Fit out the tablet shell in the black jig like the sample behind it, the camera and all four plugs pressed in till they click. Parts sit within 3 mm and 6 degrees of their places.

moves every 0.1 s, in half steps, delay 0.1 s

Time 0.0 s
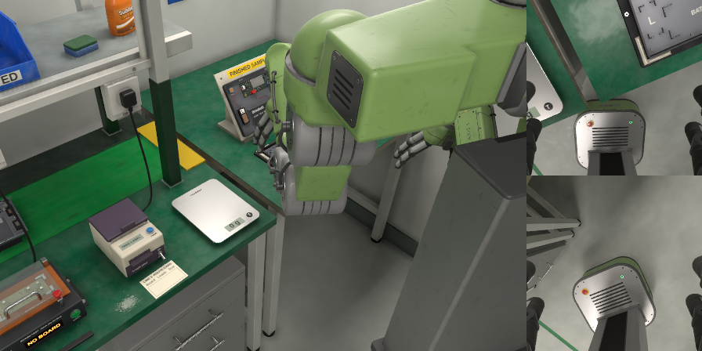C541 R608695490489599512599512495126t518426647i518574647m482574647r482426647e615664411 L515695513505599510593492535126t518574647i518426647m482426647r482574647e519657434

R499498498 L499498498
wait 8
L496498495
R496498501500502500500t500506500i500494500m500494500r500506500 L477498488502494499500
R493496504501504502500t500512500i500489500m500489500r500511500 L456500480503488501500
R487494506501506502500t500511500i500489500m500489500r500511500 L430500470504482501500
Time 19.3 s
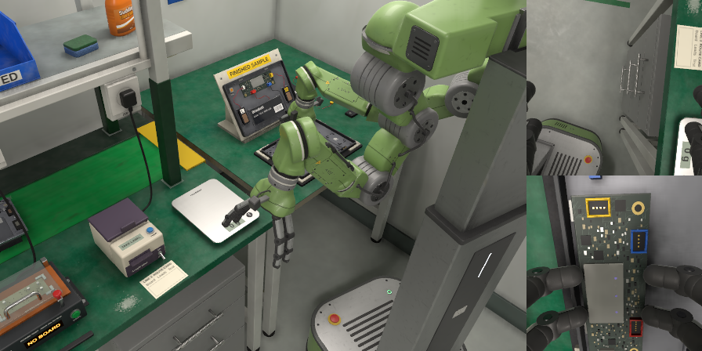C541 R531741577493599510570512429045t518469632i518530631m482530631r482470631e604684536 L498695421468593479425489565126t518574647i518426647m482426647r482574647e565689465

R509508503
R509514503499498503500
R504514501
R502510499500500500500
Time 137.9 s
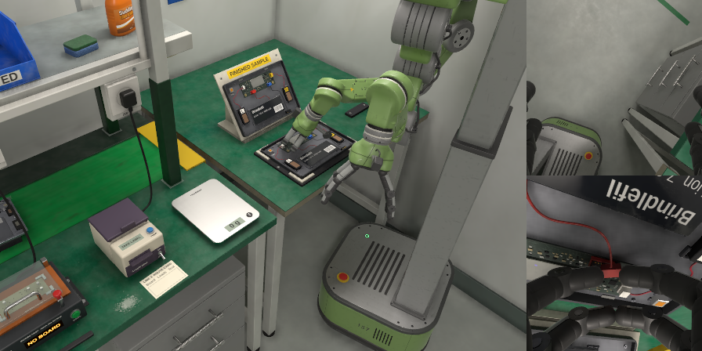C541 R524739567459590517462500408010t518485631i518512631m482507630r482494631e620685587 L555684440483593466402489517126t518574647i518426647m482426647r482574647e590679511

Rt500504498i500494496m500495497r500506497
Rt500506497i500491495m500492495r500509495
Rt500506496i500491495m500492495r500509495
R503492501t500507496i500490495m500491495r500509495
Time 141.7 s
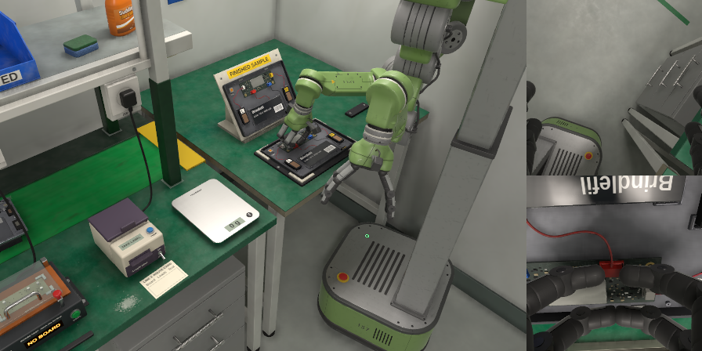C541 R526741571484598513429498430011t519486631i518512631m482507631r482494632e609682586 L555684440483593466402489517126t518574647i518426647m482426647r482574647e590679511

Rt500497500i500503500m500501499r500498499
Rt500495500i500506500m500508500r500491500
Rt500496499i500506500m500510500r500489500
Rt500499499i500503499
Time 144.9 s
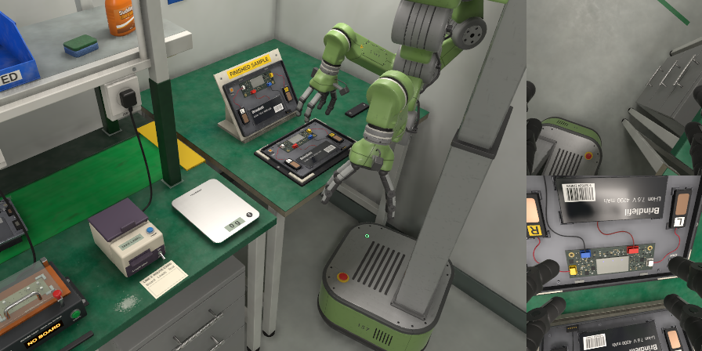C541 R545708574476597494432479430096t518444647i518556647m482556647r482443647e629680593 L555684440483593466402489517126t518574647i518426647m482426647r482574647e590679511

R538458507497500511500e547492510
R525472505498500507500
R513488502
hold
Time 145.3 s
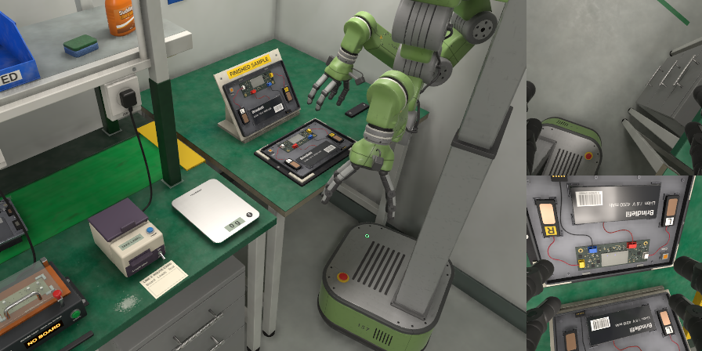C541 R551702575469595493434473430100t518442647i518558647m482558647r482442647e635679594 L555684440483593466402489517126t518574647i518426647m482426647r482574647e590679511

R500500500500500500500
hold
hold
hold
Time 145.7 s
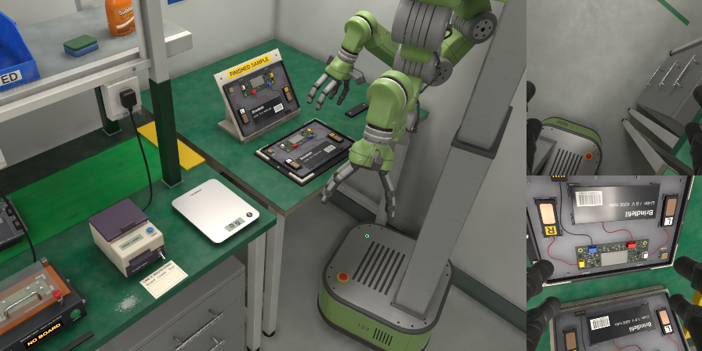C541 R550702575469595493434473430100t518442647i518558647m482558647r482442647e636679594 L555684440483593466402489517126t518574647i518426647m482426647r482574647e590679511

hold
hold
hold
hold
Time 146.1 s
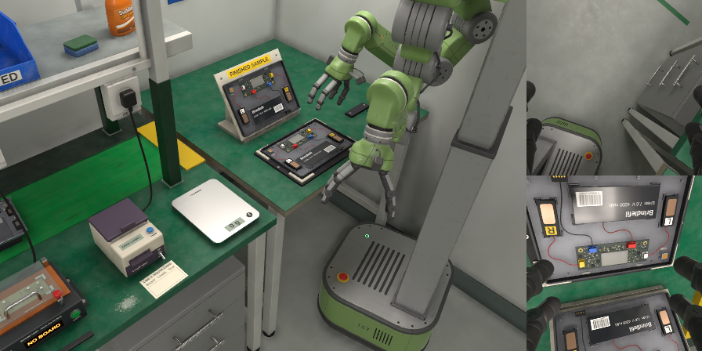C541 R551702575469595493434473430100t518442647i518558647m482558647r482442647e636679594 L555684440483593466402489517126t518574647i518426647m482426647r482574647e590679511

hold
hold
hold
hold
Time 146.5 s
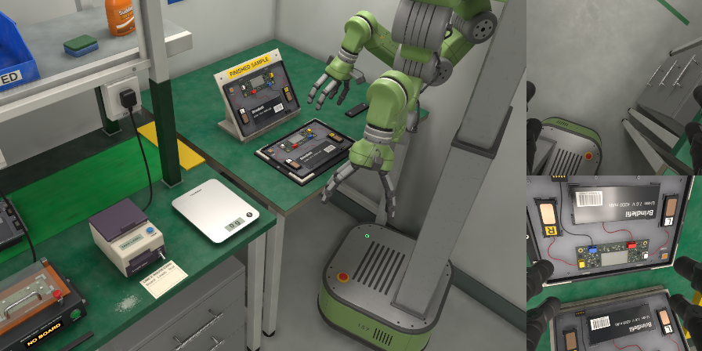C541 R551702575469595493434473430100t518442647i518558647m482558647r482442647e636679594 L555684440483593466402489517126t518574647i518426647m482426647r482574647e590679511

done
